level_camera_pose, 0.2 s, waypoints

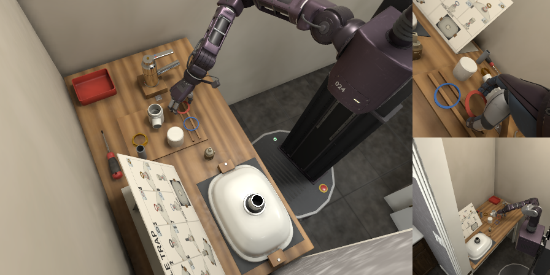R -33 953 592, -2 100 -2, -78 -3 -63, 53, tips 13 6 104, 20 72 106, 5 71 105, -8 34 53, -18 33 48. Camera 1021, 5 90 44, 100 -6 0
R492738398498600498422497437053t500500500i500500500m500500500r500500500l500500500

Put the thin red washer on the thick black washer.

R498732388498600498431497428038t500503500i500499500m500499500r500500501
